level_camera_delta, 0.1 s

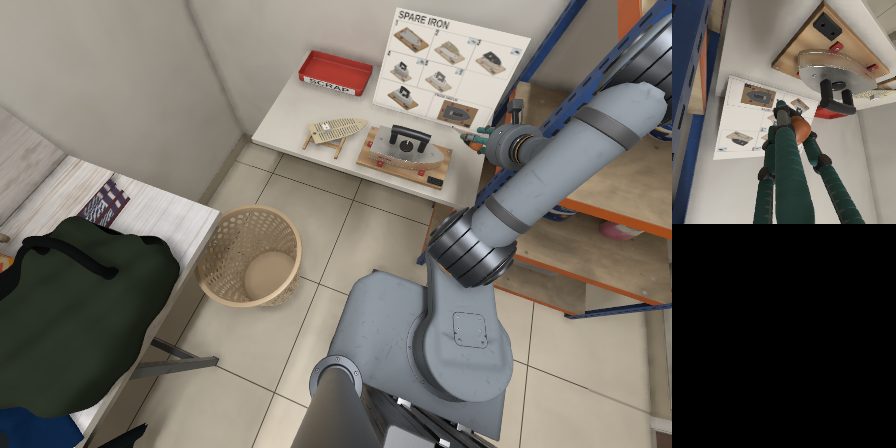R 393 629 541, -8 68 73, -63 53 -56, 38. Base. Camera 808, 0 92 40, 100 0 0

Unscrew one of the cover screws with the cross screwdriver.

R493483501490509511486 B500500500
